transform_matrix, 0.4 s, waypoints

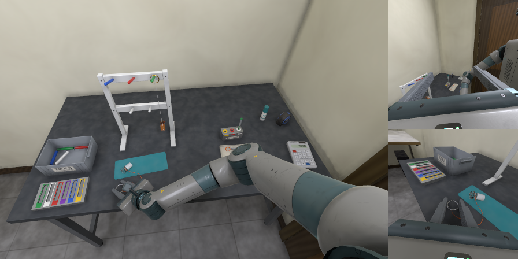R 540 231 817, 60 60 -53, 71 -71 0, 36. L 354 304 1393, 38 -92 -7, -92 -38 11, 128. Camera 131 -12 1599, 65 -12 -75, -18 -98 0
right matrix: 0.372 0.707 0.602 0.540 0.372 -0.707 0.601 0.231 0.851 0.000 -0.525 0.817; gripper: 0.036
left matrix: 0.130 -0.917 0.378 0.354 -0.022 -0.384 -0.923 0.304 0.991 0.112 -0.070 1.393; gripper: 0.128

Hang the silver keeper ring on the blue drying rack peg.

right matrix: 0.425 0.442 0.790 0.602 0.210 -0.897 0.389 0.219 0.881 0.001 -0.474 0.953; gripper: 0.027
left matrix: 0.129 -0.917 0.378 0.354 -0.022 -0.384 -0.923 0.304 0.991 0.111 -0.070 1.393
